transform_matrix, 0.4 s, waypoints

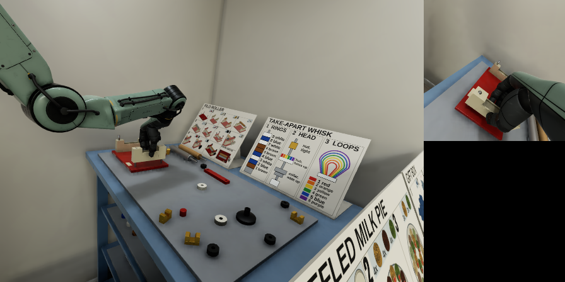R 623 207 86, 1 0 -100, 3 100 0, 18, tips 19 37 148, 30 74 150, 8 74 150, -13 51 67. Base. Camera 229 -540 370, 68 69 -25, 73 -68 13
matrix: -1.000 0.030 0.007 0.623 0.030 1.000 0.004 0.207 -0.007 0.004 -1.000 0.086; gripper: 0.018; thumb: 0.019 0.037 0.148; index: 0.030 0.074 0.150; middle: 0.008 0.074 0.150; ring: -0.013 0.051 0.067
base: 0.000 0.000 0.000

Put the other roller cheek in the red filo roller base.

matrix: -0.999 0.030 0.012 0.622 0.030 1.000 0.004 0.208 -0.011 0.005 -1.000 0.062; gripper: 0.003; thumb: 0.022 0.060 0.140; index: 0.029 0.064 0.146; middle: 0.007 0.063 0.145; ring: -0.013 0.051 0.068
